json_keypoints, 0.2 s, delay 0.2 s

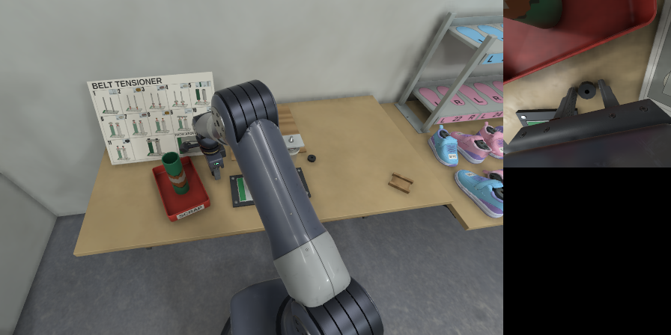R 588 197 15, 0 -1 -100, 97 26 0, 44. Base. Head -8 51. Camera 17 144 729, 62 -9 -78, -14 -99 0
{"arm": {"points": [588.7, 198.0, 135.0, 557.7, 189.2, 15.1, 619.2, 205.5, 14.9]}, "base": [0.0, 0.0, 0.000], "head": [-0.140, 0.890]}

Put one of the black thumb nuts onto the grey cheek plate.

{"arm": {"points": [588.6, 198.4, 134.6, 569.4, 192.6, 14.7, 607.7, 202.8, 14.6]}, "base": [0.0, 0.1, 0.000], "head": [-0.142, 0.889]}
